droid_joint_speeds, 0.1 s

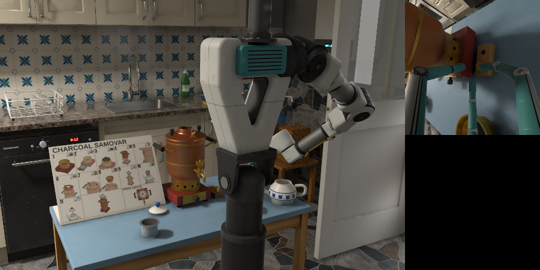R joints 16 67 -57 79 -27 28 -110, 544 -338 92, 52 59 -61, -37 -49 -79, 31, tips 0 -22 199, 19 11 199, -19 11 199. Torso joints 480. Base. Camera -771 621 698, 82 -52 -25, -54 -84 1

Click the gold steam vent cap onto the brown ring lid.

[0.09, 0.00, -0.11, 0.01, -0.09, -0.13, 0.18, 0.82, 0.000, 0.000, 0.000, 0.000, 0.000, 0.000, 0.000, 0.000, 0.000, 0.000, 0.000, 0.000, 0.00]
